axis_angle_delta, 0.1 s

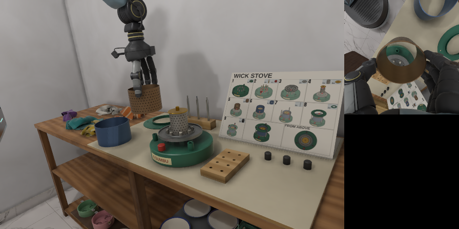R 642 137 283, 0 0 -100, 64 77 0, 119, tips 0 -73 176, 30 63 178, 0 69 178, -30 63 179. Camera 294 -674 419, 47 83 -28, 85 -52 -12

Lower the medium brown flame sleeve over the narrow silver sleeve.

position: 3.3 -4.3 2.8; rotation: -0.89 0.23 -0.40 0.2; gripper: 10.4; thumb: 0.0 2.6 0.1; index: 0.0 -1.3 0.0; middle: 0.0 -1.9 0.0; ring: 0.0 -1.1 0.0
